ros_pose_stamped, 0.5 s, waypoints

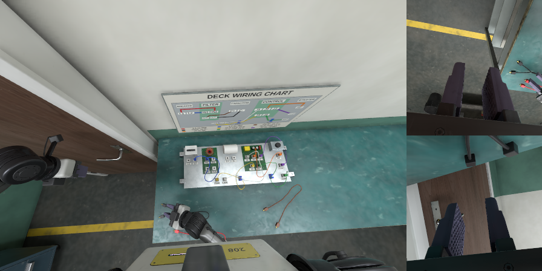R 124 172 82, 30 78 -55, -93 36 1, 28. L 300 450 337, 0 0 -100, 0 -100 0, 24. Base. Head -4 69. Camera 215 -3 851, 36 -2 -93, -6 -100 0
right_pose: {position: {x: 0.1238, y: 0.1717, z: 0.0821}, orientation: {x: -0.494, y: 0.727, z: 0.271, w: 0.392}}
right_gripper: {position: 0.0278}
left_pose: {position: {x: 0.2996, y: 0.4502, z: 0.3370}, orientation: {x: 1.000, y: 0.001, z: 0.001, w: 0.000}}
left_gripper: {position: 0.0240}
base: {forward: 0.0000, left: 0.0000, turn_left: 0.000}
head: {pan: -0.063, tilt: 1.201}

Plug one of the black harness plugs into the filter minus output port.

right_pose: {position: {x: 0.1381, y: 0.2143, z: 0.0293}, orientation: {x: -0.451, y: 0.749, z: 0.251, w: 0.415}}
left_pose: {position: {x: 0.3003, y: 0.4499, z: 0.3374}, orientation: {x: 1.000, y: 0.001, z: 0.001, w: 0.000}}
base: {forward: 0.0000, left: -0.0001, turn_left: 0.000}
